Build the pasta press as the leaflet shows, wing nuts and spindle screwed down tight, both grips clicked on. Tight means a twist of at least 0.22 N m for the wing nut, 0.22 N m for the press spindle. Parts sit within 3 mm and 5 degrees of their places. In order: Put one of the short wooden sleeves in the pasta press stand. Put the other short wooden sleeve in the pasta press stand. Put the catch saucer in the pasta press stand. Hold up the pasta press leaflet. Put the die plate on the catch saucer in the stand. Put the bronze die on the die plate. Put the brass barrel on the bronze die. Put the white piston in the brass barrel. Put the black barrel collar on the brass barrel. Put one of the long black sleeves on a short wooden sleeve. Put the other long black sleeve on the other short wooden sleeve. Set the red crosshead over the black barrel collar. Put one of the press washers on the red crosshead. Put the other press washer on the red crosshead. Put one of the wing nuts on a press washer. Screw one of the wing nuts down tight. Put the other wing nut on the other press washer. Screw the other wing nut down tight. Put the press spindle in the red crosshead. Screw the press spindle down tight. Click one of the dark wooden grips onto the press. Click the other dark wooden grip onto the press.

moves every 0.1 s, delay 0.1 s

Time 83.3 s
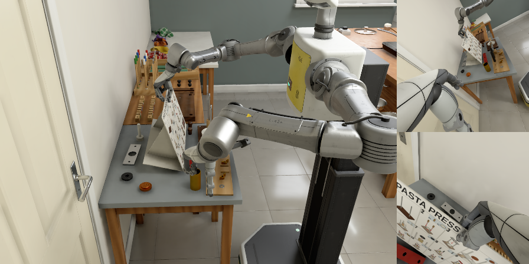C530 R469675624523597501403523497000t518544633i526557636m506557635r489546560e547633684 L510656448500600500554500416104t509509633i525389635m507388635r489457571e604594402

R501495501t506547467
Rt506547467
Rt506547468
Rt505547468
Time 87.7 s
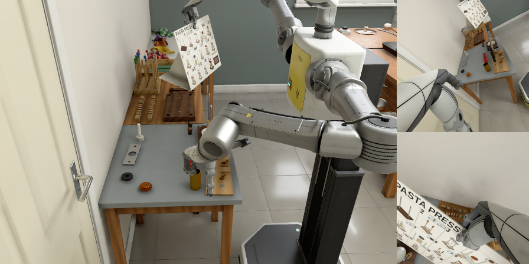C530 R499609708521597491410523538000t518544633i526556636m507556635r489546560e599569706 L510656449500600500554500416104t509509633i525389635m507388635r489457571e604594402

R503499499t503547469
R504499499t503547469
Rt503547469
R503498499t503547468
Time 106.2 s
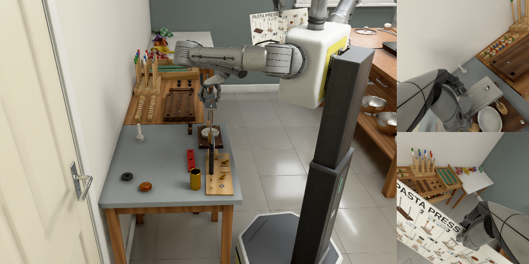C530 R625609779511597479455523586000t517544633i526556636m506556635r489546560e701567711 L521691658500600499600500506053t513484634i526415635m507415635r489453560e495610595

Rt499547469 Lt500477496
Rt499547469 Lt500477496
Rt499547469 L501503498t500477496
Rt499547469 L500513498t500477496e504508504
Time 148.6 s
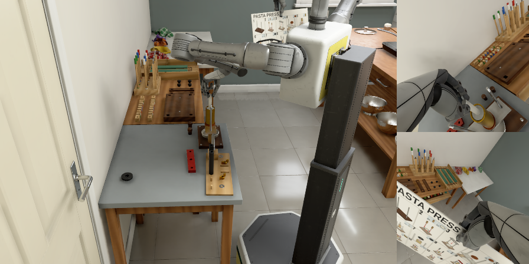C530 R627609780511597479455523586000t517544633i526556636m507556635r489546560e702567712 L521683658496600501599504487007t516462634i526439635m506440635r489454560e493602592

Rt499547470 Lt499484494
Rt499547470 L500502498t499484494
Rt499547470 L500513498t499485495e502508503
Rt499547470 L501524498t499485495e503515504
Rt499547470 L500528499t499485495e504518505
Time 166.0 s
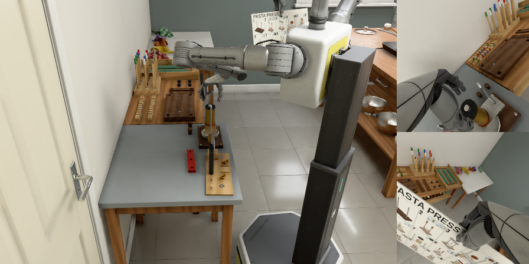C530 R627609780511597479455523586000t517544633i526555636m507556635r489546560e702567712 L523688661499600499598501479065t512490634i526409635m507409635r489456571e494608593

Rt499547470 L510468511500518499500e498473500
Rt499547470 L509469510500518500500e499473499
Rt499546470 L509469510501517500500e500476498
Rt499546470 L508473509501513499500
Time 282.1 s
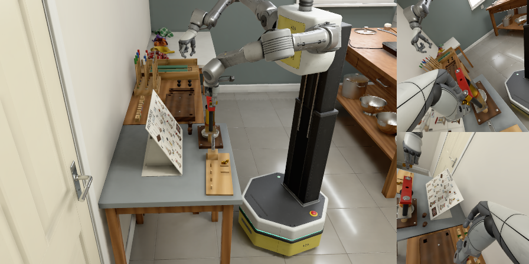C530 R490657730500600500431500428020t516526622i517576623m507547580r489543571e565580811 L524680629501600500508500400003t516463634i517435636m507452568r489453560e576586550

L499509520t502483494
L501508507t502483494
Lt502483494
Lt502483494
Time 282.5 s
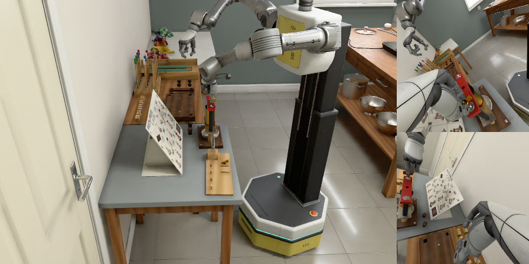C530 R490657730500600500431500428020t516526622i517576623m507547580r489543571e565580811 L522683640501600499505499400003t516463634i517435636m507452568r489453560e570588557

Lt502483494
L501499501501500500500t502483494
L500501501t502483494
L500503500502500500500t502483494
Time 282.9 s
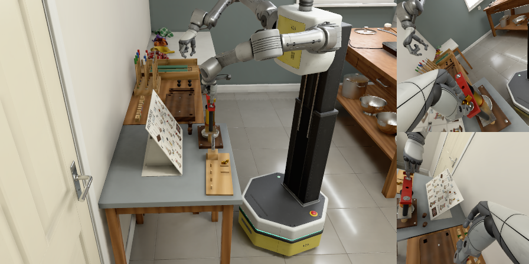C530 R491657730500600500431500428020t516526622i517576623m507547580r489543571e565580811 L522683640501600500505500400003t516463634i517435636m507452568r489453560e570589557

L501506499t502483494
L501507499501501500500t502483494
L501505500500508500500t502483494e496513504
L501501500500516500500t502483494e494518506
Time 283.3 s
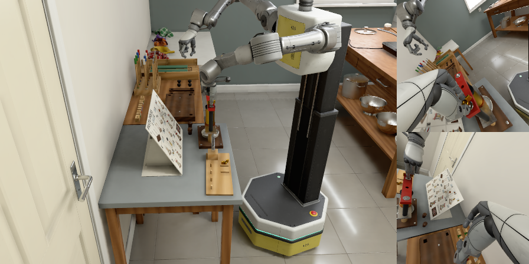C530 R491657730500600500431500428020t516526622i517576623m507547580r489543571e565580811 L522685640501600502504502400003t516463634i517435636m507452568r489453560e570592556

L501499500500520500500t502484495
L501499500500521500500t502484495
L502499500500521500500t502483494
L502499500500521500500t502483494
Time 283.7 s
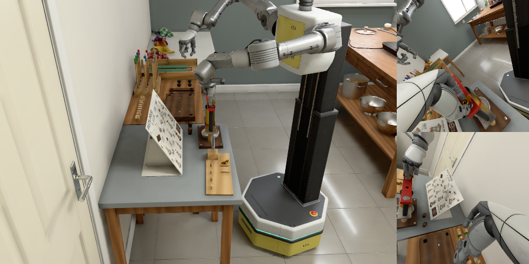C530 R490657730500600500431500428020t516526622i517576623m507547580r489543571e565580811 L522686640501600502479502402004t516463634i517435636m507452568r489453560e568599558

L501499500500520500500t502483494
L501499500500520500500t502483494e489507517
L501499500500520500500t502483494
L501498500499519500500t502483495
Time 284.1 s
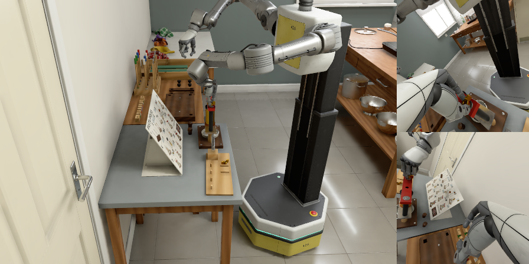C530 R490657730500600500431500428020t516526622i517576623m507547580r489543571e565580811 L522686640501600502452502412004t516463634i517435636m507452568r489453560e565604563

L501497500499513500500t502484495
L501496500t502483494
L502496500t502483494
Lt502483494
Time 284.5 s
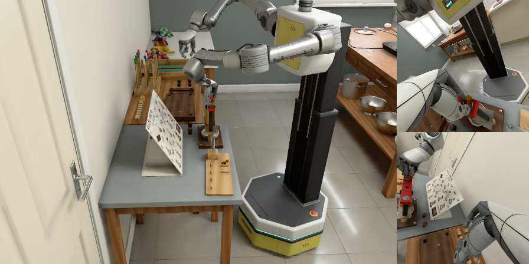C530 R490657730500600500431500428020t516526622i517576623m507547580r489543571e566579810 L522686640502600501436502423004t516463634i517435636m507452568r489453560e562605568

Lt502483494
Lt502483494
Lt501487496i502513496
Lt501496499i501505499
Lt500501500i500499500
hold
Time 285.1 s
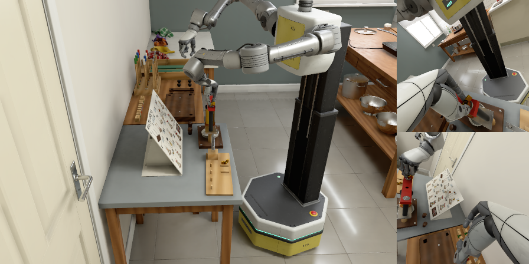C530 R490657730500600500431500428020t516526622i517576623m507547580r489543571e566579810 L522685640502600501436502423004t516463634i517434636m507452568r489453560e562605568

Li500499500
Lt500500499i500499500
Lt500502500i500497500
Lt499507500i499494500m500501503r500502503
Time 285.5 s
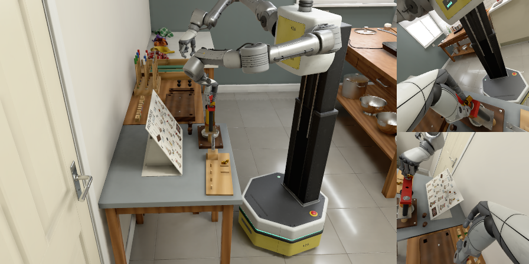C530 R490657730500600500431500428020t516526622i517576623m507547580r489543571e566579811 L522685640502600501436502423007t516465634i517433636m507452568r489453560e562605568

Lt498510500i499491500m500500505r500503507
Lt498511500i499490500m500503506r500503507
Lt499508500i500492500m500501507r500502507
Lm500499504r500501505
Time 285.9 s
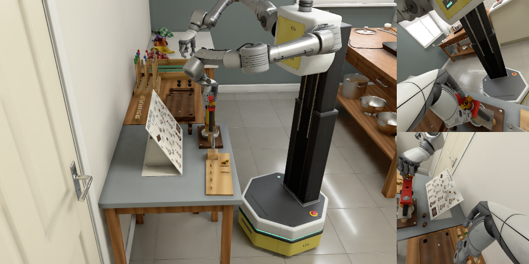C530 R490657730500600500431500428020t516526622i517576623m507547580r489543571e566579811 L522685640502600501436502423022t514476634i516423636m507454573r489456567e562605568

Lm500499505
hold
hold
hold
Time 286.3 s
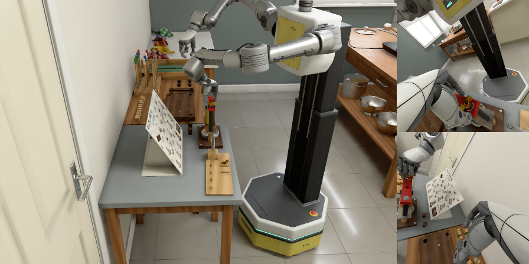C530 R490657730500600500431500428020t516526622i517576623m507547580r489543571e566579811 L522685640502600501436502423026t514479634i516419636m507453580r489457571e562605568

Lm499500501
hold
Lm500500501
hold
L501499500
L502500504
L502501509
L502501514
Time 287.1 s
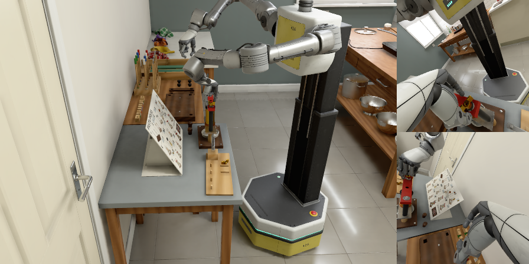C530 R490657730500600500431500428020t516526622i517576623m507547580r489543571e566579811 L522685641502600501436502423027t514479634i516419636m507453580r489457571e562605568

L502500517e493499514
L506499519
L511499518499500501500
L522500513i500500499
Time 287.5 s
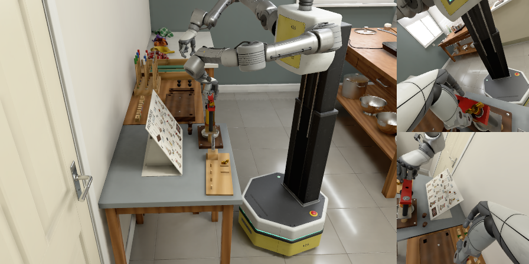C530 R490657730500600500431500428020t516526622i517576623m507547580r489543571e565580811 L523686648502600500436501423029t513481634i516419636m507453580r489457571e559604573

L529499504
L527499488t501496499
L517500474t501495499e512496478
L500500471
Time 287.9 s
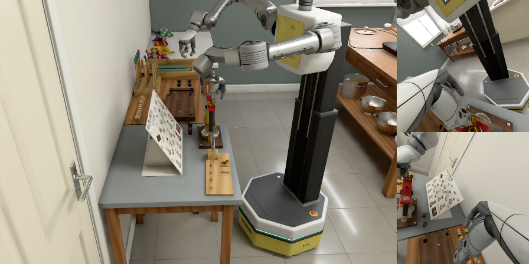C530 R491657731500600500431500428020t516526622i517576623m507547580r489543571e565580811 L532685648501600499436500423026t514479634i516419635m507453580r489457571e561603569

L483500476
L473500492
L473501509t499505501
L486500524t499505501e486504526
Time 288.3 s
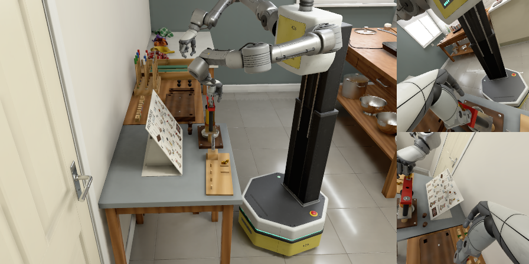C530 R491656730500600500431500428020t516526622i517576623m507547580r489543571e565580811 L525686641502600500436501423024t514476633i516419635m507453580r489457571e563604566

L502499530t500503500e489499521
L519498522500500501500e496496507
L530499508e505496490
L528499488t501496500e510497481
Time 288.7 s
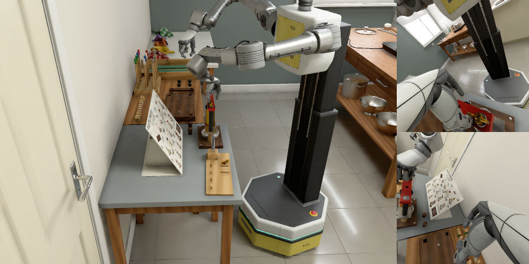C530 R490657731500600500431500428020t516526622i517576623m507547580r489543571e565580811 L527686651501600499436500423032t513484634i516419635m507453580r489457571e559604573

L518499475t501494500e512496478
L501500471
L484500476t500499500
L474500491
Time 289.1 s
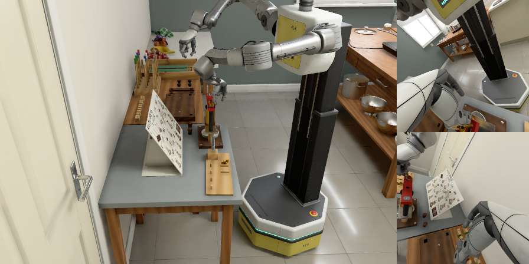C530 R491656730500600500431500428020t516526622i517576623m507547580r489543571e565580811 L531686643501600500436500423023t514475634i516419635m507453580r489457571e563602565

L473501508t499504501
L485500523
L501499530t500503500e489500521
L518498523e495495509
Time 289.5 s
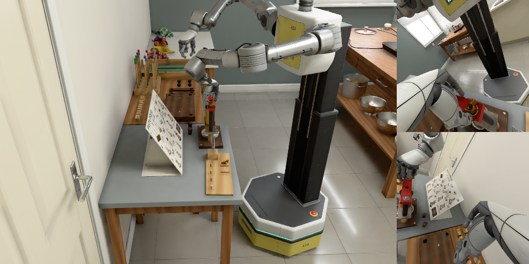C530 R490657730500600500431500428020t516526622i517576623m507547580r489543571e565580811 L523686646502600500437501423029t513481635i516419635m507453580r489457571e560605571

L529498509
L528499490t501495500
L519500476t501494500
L502500470t501495500
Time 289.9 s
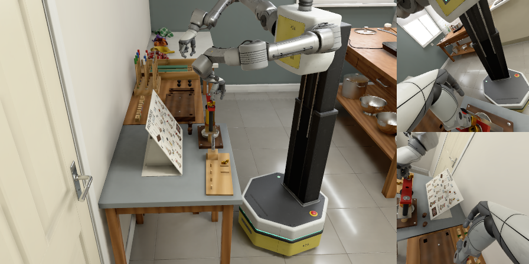C530 R491657731500600500431500428020t516526622i517576623m507547580r489543571e565580811 L532686649501600499436500423028t514480634i516419635m507453580r489457571e561603569

L485500474e503502495
L474500491
L473500508t500504500
L485500523t499504500
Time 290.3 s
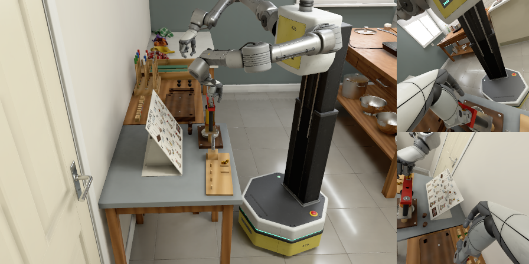C530 R491656730500600500431500428020t516526622i517576623m507547580r489543571e565580811 L526686641501600500436501423024t514476634i516419635m507453580r489457571e563603566

L500500530t500503500
L518499523e496497508
L529499510e502493495
L529499491t501496500e509493482
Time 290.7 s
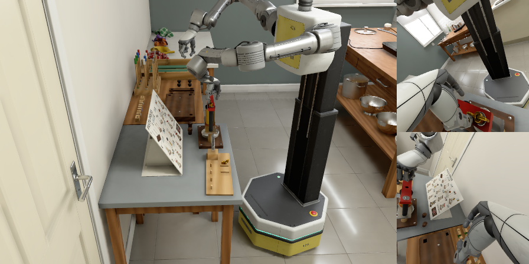C530 R490657730500600500431500428020t516526622i517576623m507547580r489543571e565580811 L526687651501600499436500423031t513483634i516419635m507453580r489457571e559604573

L520499476t501495500
L502499471t501495500
L486501475t500499500
L477501488
